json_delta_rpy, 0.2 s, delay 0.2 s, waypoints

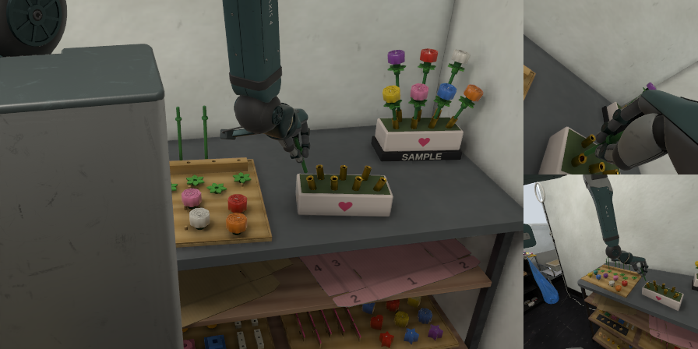R 469 -425 150, 13 -34 -93, 78 -55 31, 0, tips 15 39 124, 25 53 125, 7 52 125. Base. Camera -433 -96 669, 83 -23 -51, -26 -97 2

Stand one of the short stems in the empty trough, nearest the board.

{"arm": {"position": {"x": -2.1, "y": -4.6, "z": -7.1}, "rotation": {"roll": -0.1, "pitch": 0.2, "yaw": -0.2}, "grip": 0.01, "thumb": {"thumb_x": 0.0, "thumb_y": 3.2, "thumb_z": -0.9}, "index": {"index_x": -0.7, "index_y": -2.4, "index_z": -0.8}, "middle": {"middle_x": -0.2, "middle_y": -1.7, "middle_z": -0.8}}}
